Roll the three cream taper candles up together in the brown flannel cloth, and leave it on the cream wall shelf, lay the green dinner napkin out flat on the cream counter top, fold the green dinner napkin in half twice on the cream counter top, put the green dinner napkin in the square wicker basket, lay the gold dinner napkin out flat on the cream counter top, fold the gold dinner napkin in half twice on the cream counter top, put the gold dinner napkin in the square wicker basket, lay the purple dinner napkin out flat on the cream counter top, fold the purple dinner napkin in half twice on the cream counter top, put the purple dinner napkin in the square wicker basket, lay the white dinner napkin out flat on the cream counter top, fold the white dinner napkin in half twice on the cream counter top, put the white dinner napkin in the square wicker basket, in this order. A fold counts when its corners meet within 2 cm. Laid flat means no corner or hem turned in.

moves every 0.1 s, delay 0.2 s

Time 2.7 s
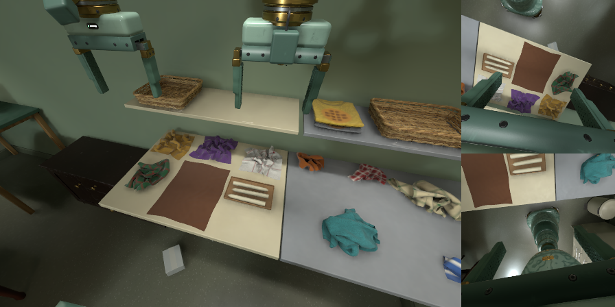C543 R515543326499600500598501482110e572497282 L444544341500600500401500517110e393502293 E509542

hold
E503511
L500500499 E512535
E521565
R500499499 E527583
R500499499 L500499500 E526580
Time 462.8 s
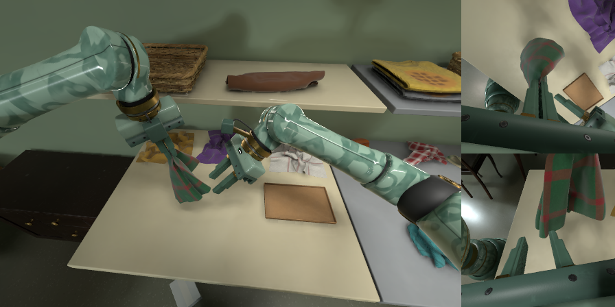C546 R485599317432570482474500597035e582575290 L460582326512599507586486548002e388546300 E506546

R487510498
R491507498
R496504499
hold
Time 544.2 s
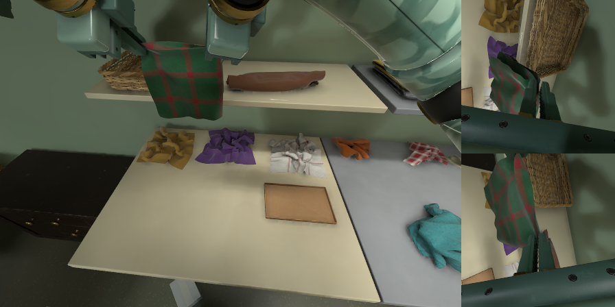C546 R489526342474560576506423563004e567528299 L455527344508564577507423563007e388529299 E506546

R501466502512500499500 L501466502512500499500e505496503
R501470502511500499500 L501471502511500499500e506499504
R501476502510500500500 L500476502510500499500
R500483501509500500500 L500482501509500499500
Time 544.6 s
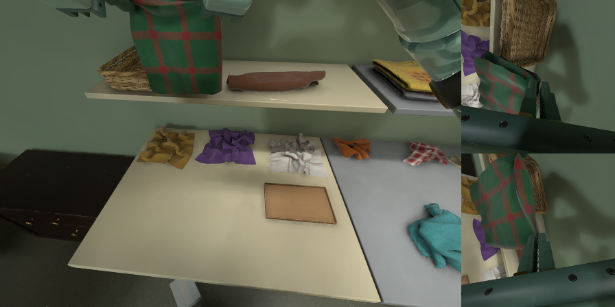C546 R489510344475546585505413548004e566521298 L455512346509549587505413549007e390525299 E506546

R500488500508500499500 L500488500508500499500
R500494499 L500494500
R500498500
hold
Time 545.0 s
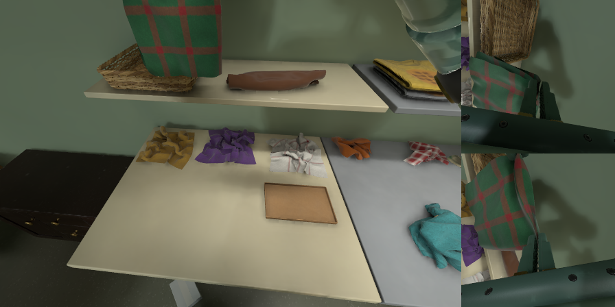C546 R489503344475536590504407538004e565519298 L455504346510538592504408538007e391525300 E506546

L500500499
hold
hold
B500500506
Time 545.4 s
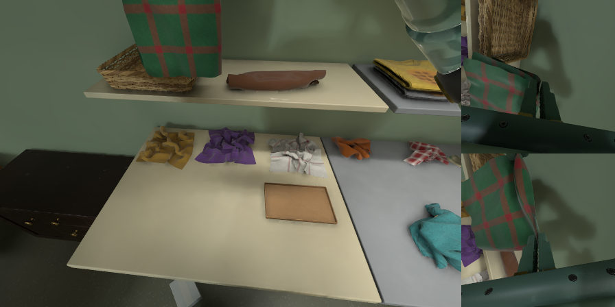C546 R489503344475536590504407537004e565519298 L455504346510538592504407538007e391525300 E506546

B500500521
B500500538
B500500553
B500500561
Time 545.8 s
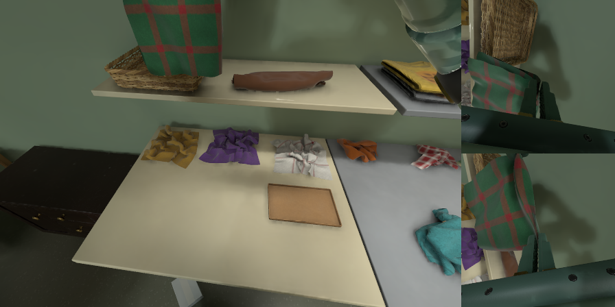C546 R489503344475536590504407538004e566519296 L455504346510538592504407538007e392525301 E506546

L499499499501500500500 B500500562
B500500557
B500500547
B500500531
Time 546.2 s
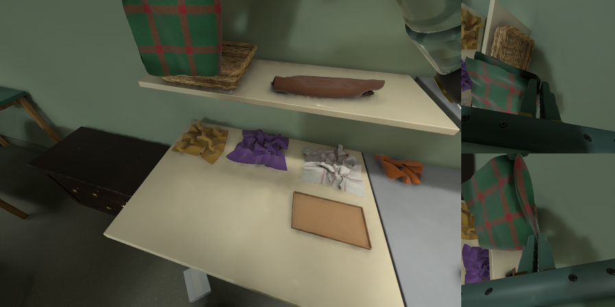C546 R489503344475536590504407538004e567520296 L455504346510537592504407537007e393525302 E506546

B500500514
hold
hold
hold
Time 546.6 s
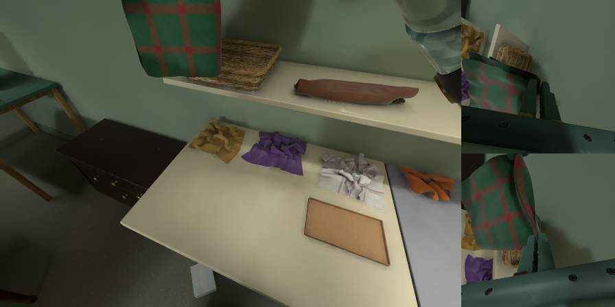C546 R489503344475536590504407538004e565519298 L455504346510537592504407537007e391525300 E506546

hold
hold
hold
hold
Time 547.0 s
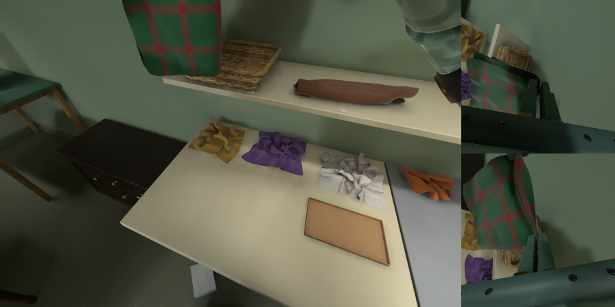C546 R489503344475536590504407538004e565520298 L455504346510537592504407537007e391525300 E506546

hold
hold
hold
hold
